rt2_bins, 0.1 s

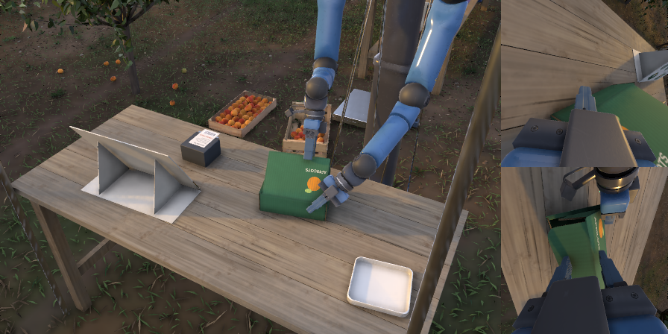R 537 -20 184, 38 15 -91, 86 32 41, 53. L 661 67 70, 59 -49 -65, -14 -85 52, 0. Base. Camera 1661 603 1120, -62 -49 -61, -60 80 -3

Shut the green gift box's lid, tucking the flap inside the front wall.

0 126 127 124 128 128 128 109 128 128 128 128 128 128 255 128 128 128
